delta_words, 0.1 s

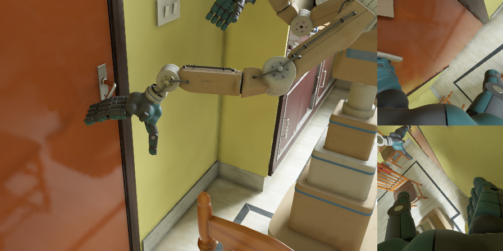R 165 461 1667, -48 75 -45, -31 33 89, 156, tips 0 -96 181, 43 93 184, 14 93 184, -14 93 184, -43 93 184. L -215 700 1107, -61 79 0, 79 61 3, 156, tips 0 123 161, 43 -121 166, 14 -121 166, -14 -121 166, -43 -121 166. Camera 1587, 1 51 86, 100 -1 0

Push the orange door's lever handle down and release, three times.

R right 0 tipaway 0 L right 1 down 6 away 2 tipnear 1 tipright 1t500500500i500499500m500500500r500500500l500500500
